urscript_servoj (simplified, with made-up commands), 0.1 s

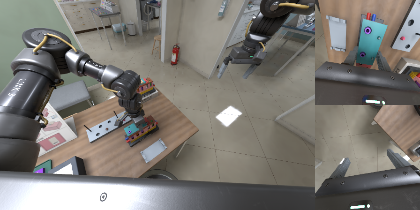R joints 126 34 -121 87 -84 30 136, 560 -337 1155, 0 0 -100, 0 100 0, 110. L joints 100 16 -114 124 -67 -3 143, 401 124 928, 0 0 -100, 79 61 0, 53. Torso joints 770. Base. Camera 126 3 1459, 62 3 -78, 4 -100 0
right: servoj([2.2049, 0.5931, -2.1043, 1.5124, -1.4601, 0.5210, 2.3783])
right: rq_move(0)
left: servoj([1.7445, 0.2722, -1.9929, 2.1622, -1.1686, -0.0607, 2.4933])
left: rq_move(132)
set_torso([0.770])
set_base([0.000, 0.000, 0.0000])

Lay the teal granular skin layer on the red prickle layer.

left: servoj([1.7440, 0.2719, -1.9927, 2.1649, -1.1689, -0.0621, 2.4961])
left: rq_move(97)
set_base([0.000, 0.000, -0.0004])
